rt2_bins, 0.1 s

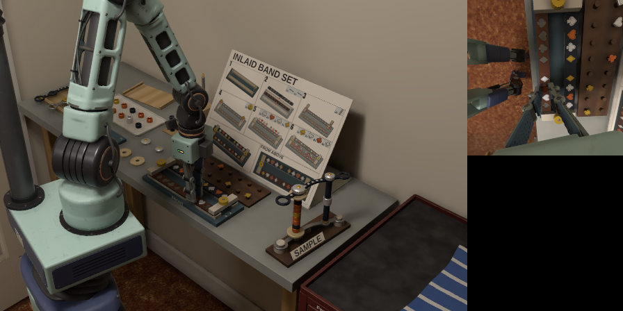R 324 82 49, 0 0 -100, 91 42 1, 17. Base. Camera -340 -1125 1093, 45 69 -56, 84 -54 0

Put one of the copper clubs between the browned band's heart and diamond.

0 128 128 128 128 128 128 227 128 128 128
